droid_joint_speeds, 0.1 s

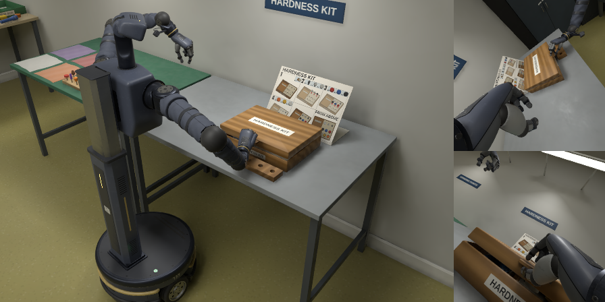R joints 94 102 -146 113 57 52 5, 402 -370 106, 75 40 -52, 47 22 86, 7, tips 16 31 124, 16 63 126, 6 43 75, -10 40 66, -22 39 59. L joints 116 46 -84 118 108 -66 6, 425 68 358, 10 4 -99, -37 93 0, 12, tips 15 -28 124, 15 -66 125, 7 -43 74, -10 -40 66, -21 -39 60. Torso joints 667. Base. Camera -859 -1468 1123, 60 59 -55, 69 -72 -1

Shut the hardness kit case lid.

[0.01, -0.08, -0.11, -0.05, 0.07, 0.10, -0.07, 0.97, 0.000, 0.000, 0.000, 0.000, 0.000, 0.000, 0.000, 0.000, 0.000, 0.000, 0.000, 0.000, 0.000, 0.000, 0.000, 0.00, 0.00, 0.00, 0.00, 0.00, 0.00, -0.01, 0.88, 0.000, 0.000, 0.000, 0.000, 0.000, 0.000, 0.000, 0.000, 0.000, 0.000, 0.000, 0.000, 0.000, 0.000, 0.000, 0.000, 0.000, 0.000, 0.00]
